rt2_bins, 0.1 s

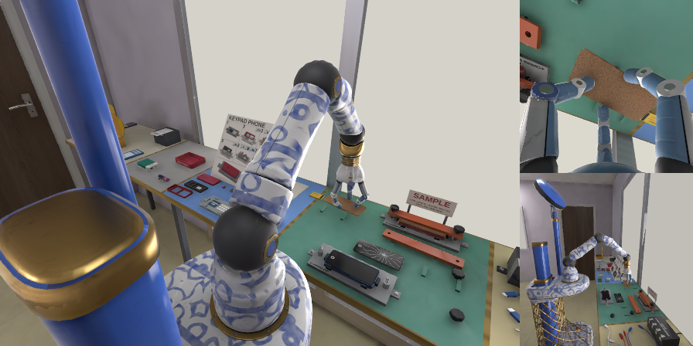R 594 -27 75, 0 -9 -100, 17 98 -9, 52, tips 0 -27 144, 35 14 146, -35 14 146. Base. Camera -211 -231 623, 71 51 -48, 57 -82 -3

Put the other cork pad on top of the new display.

0 112 120 131 127 128 130 189 128 128 128 128 128 128 128 128 128 128 128 128
